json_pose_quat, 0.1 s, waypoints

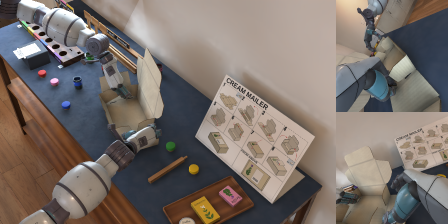R 765 -159 93, 2 79 -61, 100 -2 0, 83, tips 21 7 154, 30 109 155, 6 110 154. L 788 137 35, 41 -1 -91, 0 100 0, 0, tips 19 -46 153, 30 -63 155, 6 -66 154. Base. Camera 502 -1241 1324, 24 66 -71, 94 -34 0
{"right": {"position": [0.765, -0.159, 0.093], "rotation": [0.308, -0.641, -0.629, -0.314], "gripper": 0.083, "thumb": [0.021, 0.007, 0.154], "index": [0.030, 0.109, 0.155], "middle": [0.006, 0.110, 0.154]}, "left": {"position": [0.788, 0.137, 0.035], "rotation": [0.210, 0.001, 0.978, -0.003], "gripper": 0.000, "thumb": [0.019, -0.046, 0.153], "index": [0.030, -0.063, 0.155], "middle": [0.006, -0.066, 0.154]}, "base": [0.000, 0.000, 0.000]}

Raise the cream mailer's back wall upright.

{"right": {"rotation": [0.308, -0.638, -0.632, -0.314], "index": [0.030, 0.110, 0.155], "middle": [0.006, 0.109, 0.154]}, "left": {"position": [0.787, 0.138, 0.032], "rotation": [0.208, 0.002, 0.978, -0.002], "gripper": 0.001, "thumb": [0.030, -0.066, 0.146], "index": [0.029, -0.045, 0.147], "middle": [0.007, -0.062, 0.152]}, "base": [0.000, 0.000, -0.001]}
